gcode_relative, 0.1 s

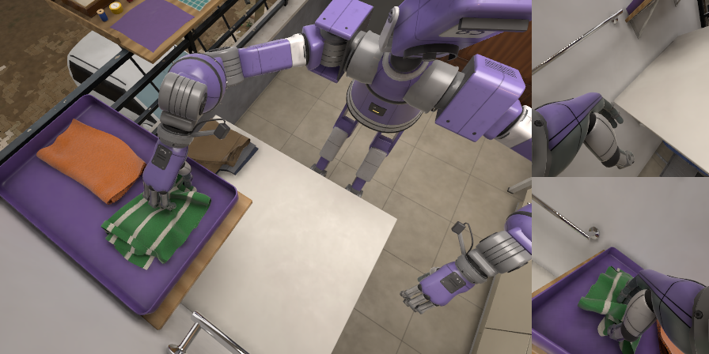R 642 -264 1173, 9 1 -100, 100 3 9, 42, tips 15 18 125, 21 75 125, 4 75 125, -12 76 121. L 475 321 962, 13 -5 -99, -93 34 -14, 53, tips 15 -13 124, 21 -80 125, 4 -81 126, -13 -81 121. Base. Camera 705 20 1739, -33 -23 -92, -56 83 -1

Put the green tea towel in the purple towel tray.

T1 G91 G1 X0.3 Y-0.1 Z3.6 A-0.1 B-0.5 C0.0 S42.3
